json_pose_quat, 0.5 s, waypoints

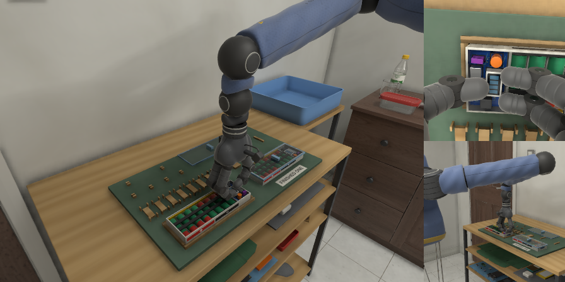R 642 -128 41, -2 0 -100, 5 100 0, 10, tips 0 -17 160, 15 15 160, -15 15 160. Base. Camera 288 308 520, 61 -61 -50, -70 -71 1
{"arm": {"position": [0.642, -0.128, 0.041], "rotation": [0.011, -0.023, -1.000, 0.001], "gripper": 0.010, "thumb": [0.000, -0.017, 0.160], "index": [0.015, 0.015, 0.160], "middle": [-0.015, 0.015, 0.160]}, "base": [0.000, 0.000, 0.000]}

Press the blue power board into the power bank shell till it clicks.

{"arm": {"position": [0.642, -0.127, 0.039], "rotation": [0.005, -0.023, -1.000, 0.012], "gripper": 0.000, "thumb": [0.000, -0.006, 0.153], "index": [0.015, 0.007, 0.156], "middle": [-0.015, 0.008, 0.156]}}
